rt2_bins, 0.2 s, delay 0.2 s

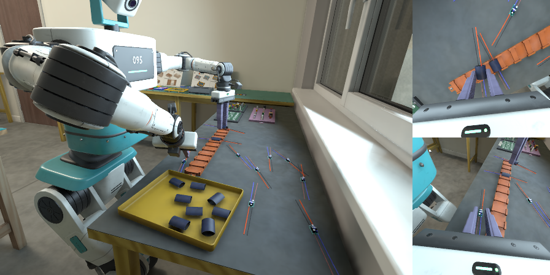R 261 76 44, -15 75 -64, 98 20 0, 22. L 331 402 68, 2 -2 -100, -36 -93 1, 30. Base. Camera 545 -613 378, -26 90 -34, 96 29 3

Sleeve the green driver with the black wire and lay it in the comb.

0 128 128 128 128 128 128 212 123 153 119 128 128 152 200 128 128 128
